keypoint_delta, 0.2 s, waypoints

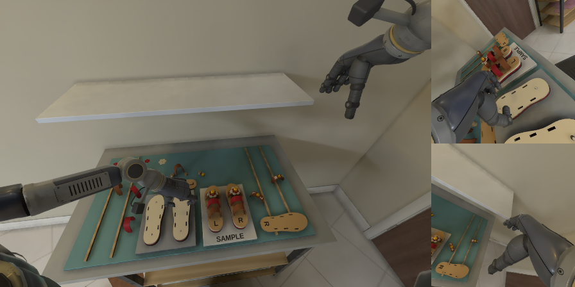R 279 189 353, 0 100 0, 5 0 100, 96, tips 15 -12 123, 21 106 124, 4 106 125, -13 107 122, -28 104 102. L -125 586 298, 0 100 0, -99 0 -12, 27, tips 16 -17 107, 16 -75 108, 7 -44 74, -10 -40 66, -21 -39 59. Base. Camera 670, 0 68 73, 100 0 0

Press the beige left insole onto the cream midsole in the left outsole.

R500500500 L492501548504500502495500501t500496499i500502500m500500499r500500499l500500500 B500500500
